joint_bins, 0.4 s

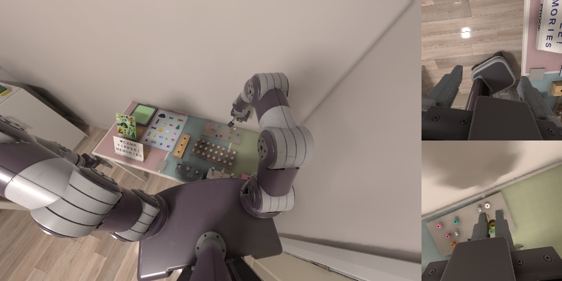R joints 5 26 47 78 -46 15 76, 521 -268 158, 30 -22 -93, -60 -80 0, 14. L joints 52 9 34 107 0 29 -4, 263 445 235, 0 1 -100, 74 -68 0, 94. Torso joints 785. Base. Camera 8 -9 864, 49 -8 -87, -15 -99 0

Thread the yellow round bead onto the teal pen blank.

85 77 158 148 124 148 184 0 128 128 128 128 128 128 129 255 128 128 128 128
